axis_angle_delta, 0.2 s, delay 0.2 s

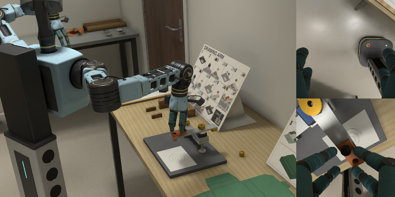R 201 -510 142, -4 8 -100, -89 -45 0, 24, tips 18 -20 131, 19 20 131, -19 17 131, -19 -17 131. L 406 427 290, 0 0 -100, 0 -100 0, 112, tips 19 66 131, 19 -66 131, -19 -66 131, -19 66 131. Base. Camera -816 -1293 830, 68 61 -40, 64 -76 -8

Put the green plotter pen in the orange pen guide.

right position: 0.5 0.5 1.5; rotation: 0.03 0.11 0.99 0.3; gripper: 2.2; thumb: 0.0 0.1 0.0; index: 0.0 -0.1 0.0; middle: 0.0 0.2 0.0; ring: 0.0 -0.2 0.0
left position: 0.0 0.0 0.0; rotation: -0.97 0.23 -0.01 0.1
base: 0.0 0.0 0.0
